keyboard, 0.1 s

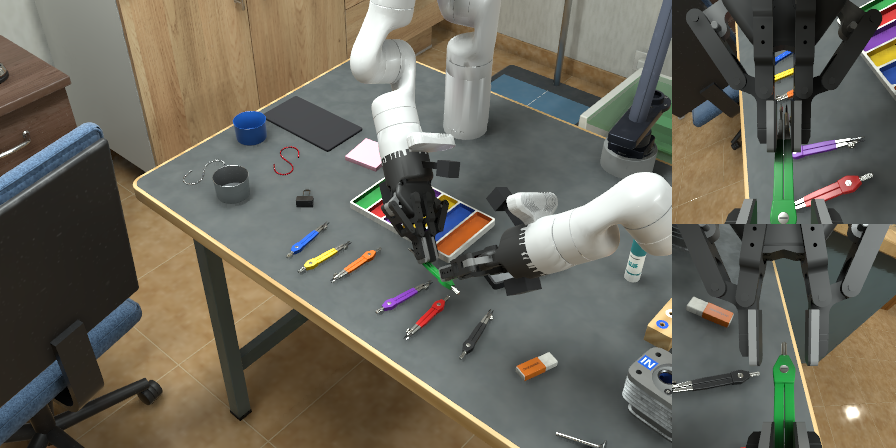R 96 837 923, 17 61 -77, -74 -43 -51, 11. L 145 829 858, -65 65 40, 74 43 51, 32. Camera 1752, -3 65 76, 100 5 0

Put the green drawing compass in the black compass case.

R> x11 L> a3 f3 w1
